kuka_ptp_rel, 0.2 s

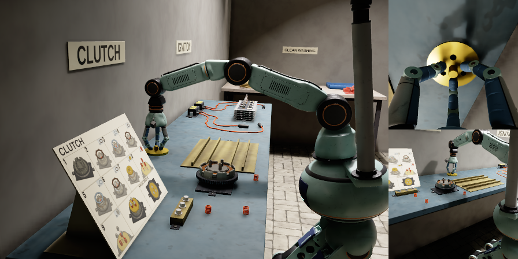R joints 8 55 46 1 70 16, 652 -91 22, -1 -1 -100, 92 -40 0, 30, tips 0 -23 147, 20 12 147, -20 12 147. Torso joints 249. Base. Camera 290 1419 476, 13 -96 -24, -99 -14 3

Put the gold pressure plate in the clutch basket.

PTP_REL {A1 0.00, A2 0.13, A3 -0.15, A4 0.00, A5 0.03, A6 0.01}
GRIP(28.2)
SET_thumb({thumb_x 0.0, thumb_y 3.3, thumb_z 0.5})
SET_index({index_x -2.4, index_y -1.2, index_z -0.1})
SET_middle({middle_x 2.4, middle_y -1.5, middle_z 0.0})
